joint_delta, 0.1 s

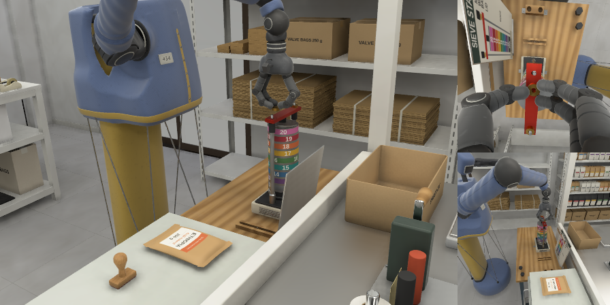R joints 128 33 -122 111 -71 26 -17, 718 -182 1145, -1 0 -100, -100 0 1, 10, tips 0 -19 159, 15 14 160, -15 13 160. Torso joints 719. Base. Camera 1409 -1475 1556, -53 77 -36, 83 55 -4

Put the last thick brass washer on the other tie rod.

R501507497501498498493490t500505497i500496497m500497498 B500500500
